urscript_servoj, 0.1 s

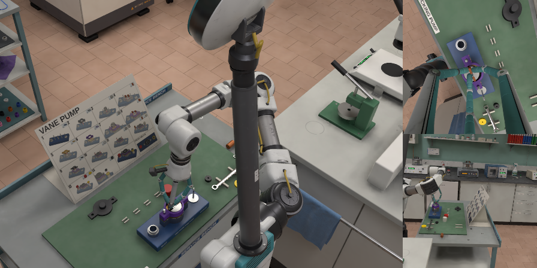R joints 124 40 -86 125 -66 88 -40, 364 -35 126, 4 14 -99, 60 -79 -9, 8, tips 0 -10 198, 9 5 198, -9 5 198. Torso joints 209. Camera -281 596 1375, 45 -53 -72, -73 -68 5
servoj([2.1589, 0.6986, -1.4938, 2.1771, -1.1605, 1.5282, -0.7057])
rq_move(244)
set_thumb([0.000, -0.010, 0.198])
set_index([0.009, 0.005, 0.198])
set_middle([-0.009, 0.005, 0.198])
set_torso([0.209])

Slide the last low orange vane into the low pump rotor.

servoj([2.1608, 0.6978, -1.4981, 2.1965, -1.1703, 1.5149, -0.6557])
rq_move(255)
set_thumb([0.000, -0.008, 0.198])
set_index([0.006, 0.004, 0.197])
set_middle([-0.007, 0.004, 0.198])
